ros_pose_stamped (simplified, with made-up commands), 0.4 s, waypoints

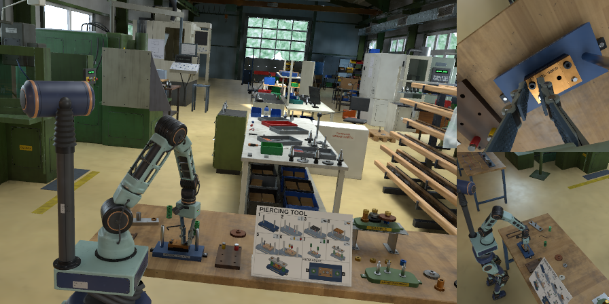R 362 -217 80, 2 -1 -100, 30 95 0, 19. Base. Camera -1326 -420 906, 97 3 -23, 5 -100 8
pose: {position: {x: 0.3615, y: -0.2175, z: 0.0801}, orientation: {x: 0.154, y: 0.988, z: -0.002, w: 0.011}}
gripper: {position: 0.0192}
base: {forward: 0.0000, left: 0.0000, turn_left: 0.000}

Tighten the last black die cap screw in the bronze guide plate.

pose: {position: {x: 0.3608, y: -0.2169, z: 0.0801}, orientation: {x: 0.158, y: 0.987, z: 0.002, w: 0.009}}
gripper: {position: 0.0068}
base: {forward: 0.0001, left: -0.0002, turn_left: 0.000}
